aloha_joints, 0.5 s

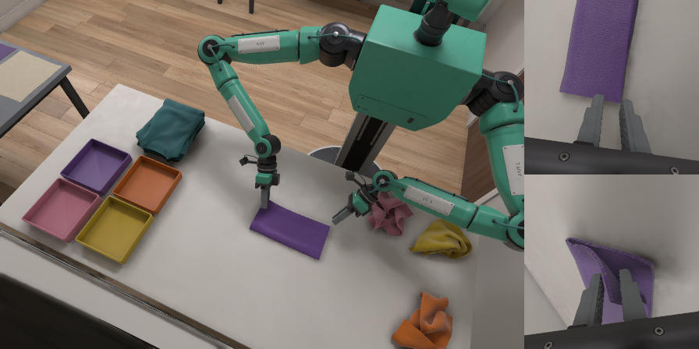R joints 63 70 -95 125 -152 41 -15, 529 -276 36, 61 27 -74, -77 -1 -64, 18. L joints 75 27 -110 124 15 -64 21, 483 -28 48, 58 -43 -69, -77 -1 -64, 18. Torso joints 611. Base. Camera 977 -132 1049, -47 -17 -86, -41 91 4
[1.315, 0.468, -1.926, 2.164, 0.270, -1.111, 0.374, 0.17, 1.098, 1.229, -1.651, 2.182, -2.660, 0.719, -0.264, 0.17, 0.611, 0.000, 0.000, 0.000]

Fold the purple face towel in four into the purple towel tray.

[1.339, 0.495, -1.927, 2.258, 0.278, -1.170, 0.390, 0.17, 1.099, 1.305, -1.648, 2.269, -2.661, 0.733, -0.265, 0.17, 0.611, 0.000, 0.000, 0.000]
